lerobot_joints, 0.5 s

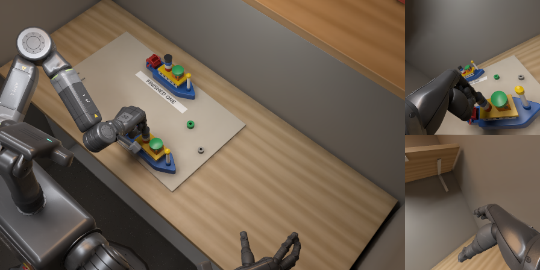R joints 17 51 67 134 66 -91 70, 327 -473 405, 86 38 -33, 49 -80 34, 96, tips 15 -12 123, 21 106 124, 4 106 125, -13 107 122, -28 104 102. L joints 123 23 -117 133 50 -91 131, 438 75 158, 34 0 -94, -91 -24 -33, 0, tips 21 -44 81, 17 -48 125, 6 -44 75, -10 -40 66, -22 -39 60. Torso joints 248. Base. Camera -60 -574 1405, 41 33 -85, 67 -74 3
{"right_j1.pos": 16.8, "right_j2.pos": 51.4, "right_j3.pos": 67.4, "right_j4.pos": 134.3, "right_j5.pos": 66.0, "right_j6.pos": -91.0, "right_j7.pos": 69.8, "right_grip.pos": 100, "right_thumb_x.pos": 14.9, "right_thumb_y.pos": -12.0, "right_thumb_z.pos": 123.1, "right_index_x.pos": 21.1, "right_index_y.pos": 105.6, "right_index_z.pos": 124.2, "right_middle_x.pos": 3.9, "right_middle_y.pos": 106.3, "right_middle_z.pos": 125.3, "right_ring_x.pos": -12.5, "right_ring_y.pos": 106.7, "right_ring_z.pos": 121.6, "right_little_x.pos": -28.1, "right_little_y.pos": 104.4, "right_little_z.pos": 102.2, "left_j1.pos": 123.0, "left_j2.pos": 22.8, "left_j3.pos": -116.6, "left_j4.pos": 133.4, "left_j5.pos": 49.8, "left_j6.pos": -90.8, "left_j7.pos": 130.8, "left_grip.pos": 0, "left_thumb_x.pos": 21.0, "left_thumb_y.pos": -43.8, "left_thumb_z.pos": 80.6, "left_index_x.pos": 17.4, "left_index_y.pos": -48.0, "left_index_z.pos": 124.6, "left_middle_x.pos": 6.2, "left_middle_y.pos": -43.8, "left_middle_z.pos": 74.5, "left_ring_x.pos": -10.4, "left_ring_y.pos": -40.0, "left_ring_z.pos": 66.0, "left_little_x.pos": -22.4, "left_little_y.pos": -38.7, "left_little_z.pos": 59.7, "t1.pos": 248.0, "forward.pos": 0.0, "left.pos": 0.0, "turn_left.pos": 0.0}

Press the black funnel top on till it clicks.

{"right_j1.pos": 16.8, "right_j2.pos": 51.5, "right_j3.pos": 67.2, "right_j4.pos": 134.4, "right_j5.pos": 65.8, "right_j6.pos": -90.9, "right_j7.pos": 70.0, "right_grip.pos": 100, "right_thumb_x.pos": 14.9, "right_thumb_y.pos": -12.0, "right_thumb_z.pos": 123.1, "right_index_x.pos": 21.1, "right_index_y.pos": 105.6, "right_index_z.pos": 124.3, "right_middle_x.pos": 3.9, "right_middle_y.pos": 106.3, "right_middle_z.pos": 125.3, "right_ring_x.pos": -12.6, "right_ring_y.pos": 106.7, "right_ring_z.pos": 121.6, "right_little_x.pos": -28.2, "right_little_y.pos": 104.3, "right_little_z.pos": 102.2, "left_j1.pos": 119.9, "left_j2.pos": 22.0, "left_j3.pos": -118.7, "left_j4.pos": 133.3, "left_j5.pos": 46.1, "left_j6.pos": -91.5, "left_j7.pos": 132.9, "left_grip.pos": 0, "left_thumb_x.pos": 21.0, "left_thumb_y.pos": -43.9, "left_thumb_z.pos": 80.6, "left_index_x.pos": 16.9, "left_index_y.pos": -48.0, "left_index_z.pos": 124.8, "left_middle_x.pos": 6.2, "left_middle_y.pos": -43.8, "left_middle_z.pos": 74.5, "left_ring_x.pos": -10.4, "left_ring_y.pos": -40.0, "left_ring_z.pos": 65.9, "left_little_x.pos": -22.4, "left_little_y.pos": -38.8, "left_little_z.pos": 59.6, "t1.pos": 247.9, "forward.pos": 0.0, "left.pos": 0.1, "turn_left.pos": 0.0}
